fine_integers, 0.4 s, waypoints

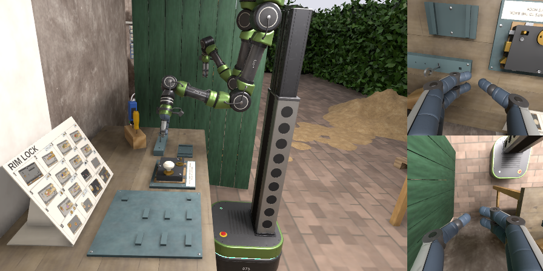R 325 -469 303, -1 0 -100, -8 100 0, 16, tips 0 -17 146, 12 16 147, -12 16 146. L 514 281 129, 10 -10 -99, -4 99 -11, 12, tips 0 14 143, 12 -15 145, -12 -14 145. Base. Camera 339 1507 616, -2 -93 -37, -100 -1 6
32474,-46906,30293,1267,-31335,-6,1564,0,-1698,14553,1151,1577,14706,-1152,1575,14648,51406,28063,12906,-648,30397,-1634,1180,0,1423,14278,1151,-1485,14504,-1151,-1449,14498,0,0,0

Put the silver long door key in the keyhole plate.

32483,-46958,30266,1267,-31331,-33,1613,0,-1686,14554,1151,1566,14711,-1151,1505,14638,54842,14504,12142,-862,31274,-2377,1987,0,1923,14578,1151,-1785,14704,-1151,-1850,14698,-7,1,-2
